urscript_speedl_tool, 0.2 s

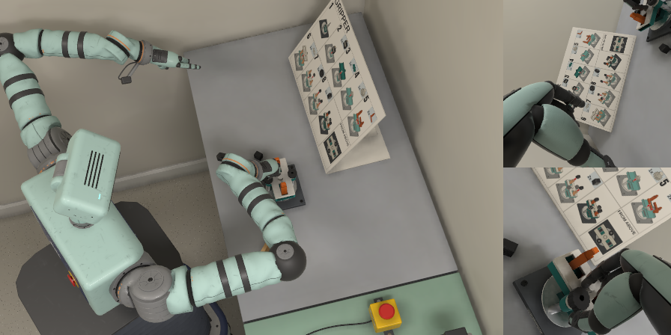R -79 1747 828, 0 100 0, 86 0 50, 19, tips 7 17 104, 14 61 105, 5 37 57. L -310 1615 1116, 32 89 33, -94 26 22, 61, tips 13 11 103, 13 -89 104, 5 -37 63. Base. Camera 1838, -6 89 44, 100 7 0

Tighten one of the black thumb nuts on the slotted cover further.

speedl(in_tool([0.002, 0.003, -0.002, 0.00, 0.00, 0.00]), a=5) # right
rq_move(199) # right
set_thumb([0.010, 0.001, 0.002]) # right
set_index([0.001, -0.010, 0.000]) # right
set_middle([0.000, -0.004, 0.013]) # right
speedl(in_tool([-0.001, 0.001, 0.001, 0.00, 0.00, 0.00]), a=5) # left
rq_move(63) # left
set_thumb([0.000, 0.000, 0.000]) # left
set_index([0.000, 0.000, 0.000]) # left
set_middle([0.000, 0.000, 0.000]) # left
set_base([0.000, 0.000, 0.00])
